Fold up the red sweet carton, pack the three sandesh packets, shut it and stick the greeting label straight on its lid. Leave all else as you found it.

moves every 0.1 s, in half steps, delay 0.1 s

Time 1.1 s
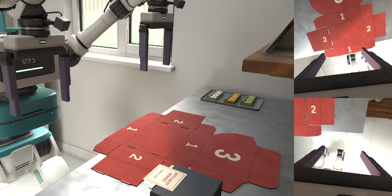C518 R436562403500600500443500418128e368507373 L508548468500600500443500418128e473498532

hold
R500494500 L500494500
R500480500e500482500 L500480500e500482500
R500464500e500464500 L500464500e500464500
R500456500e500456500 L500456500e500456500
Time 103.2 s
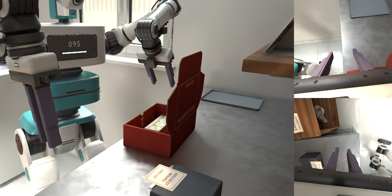C518 R454567367515599499432511572028e383511411 L518572509528581551589499454070e523497543

hold
hold
hold
hold
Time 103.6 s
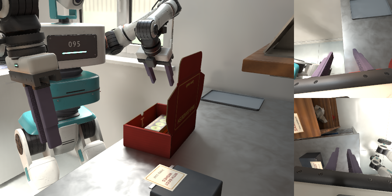C518 R454568367515599499432511572028e383511411 L518572511527581552589500454070e523497544

B500500503
B500500513
B500500530
R504500503 L502502504 B500500546
B500500557
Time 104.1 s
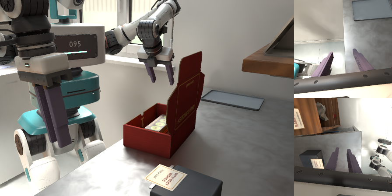C518 R464568370516599500428511568028e393511409 L519571517524581554592500460070e521497554

R504500503 L501500502 B500500563
B500500564
B500500559
B500500548
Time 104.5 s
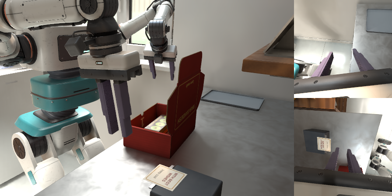C518 R490568382515599503417511555028e411511409 L519572537514581557597500476070e517497570

R499500498 B500500534
R498500496 B500500517
R495500496 L501500497
hold
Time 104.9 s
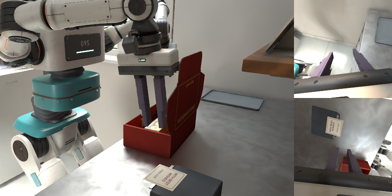C518 R506568393515599504412511545028e425511410 L518572550508581558599500487070e512497583

L499500498
hold
hold
hold
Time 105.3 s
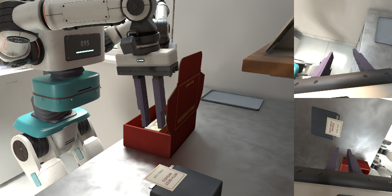C518 R505568392515599504412511546028e424511410 L518572549508581558599500487070e512497582

R501500502 L511498481490502503491
R502500504 L523496457480506506482
R505500509 L538496426465512511500
R505500511 L553496401454516515474
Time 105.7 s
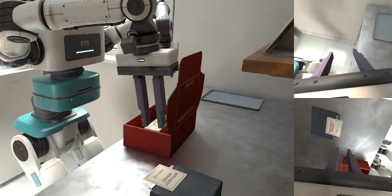C518 R506568392515599504412511546028e424511410 L522571542507587549599501483057e513498583

R506500512 L563496387446518514500e513522507
R506500512499500498500 L566496378441520512491e513526504
R505500511 L567494378440520511500e516534505
R505500511 L570492383439520509494e519542502
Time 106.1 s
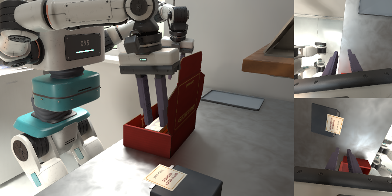C518 R507568395515599504412512545028e424511410 L533570521502599516596503471034e515503583

R506500512 L579492396440520506500e520546503
R506500512500498500500 L585490416445518503500e519548502
R506498512 L573492445458514501500e513538500
R504500512 L552494466470508499500
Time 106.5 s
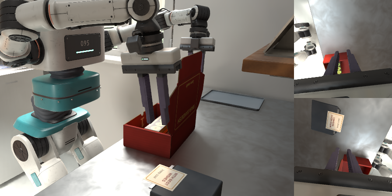C518 R508567398516599504411512545028e425511411 L552568497494595470590492457028e520514582

R502500508 L528496484
R503498505 L509498495495500498500
hold
hold
